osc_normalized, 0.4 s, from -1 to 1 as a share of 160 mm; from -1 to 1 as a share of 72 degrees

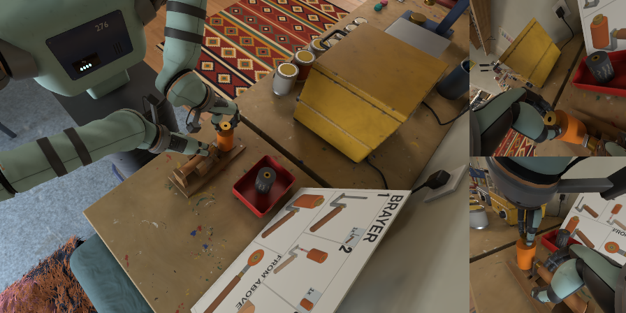R 436 41 100, -27 46 -84, 92 38 -9, 39, tips 13 13 105, 18 65 105, 4 66 105. L 460 129 120, 0 0 -100, -38 -92 0, 20, tips 13 -22 105, 18 -56 105, 3 -55 105. Base. Camera 735 -135 644, -32 36 -88, 70 71 4

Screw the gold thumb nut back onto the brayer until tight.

[0.000, -0.002, 0.000, 0.000, 0.000, 0.000, 0.03, 0.000, 0.000, 0.000, 0.000, 0.000, 0.000, 0.000, 0.000, 0.000, -0.005, 0.000, 0.000, -0.005, -0.001, -0.650, 0.88, 0.003, -0.019, -0.006, 0.002, 0.012, -0.005, 0.001, 0.006, -0.004, 0.000, 0.000, 0.000]
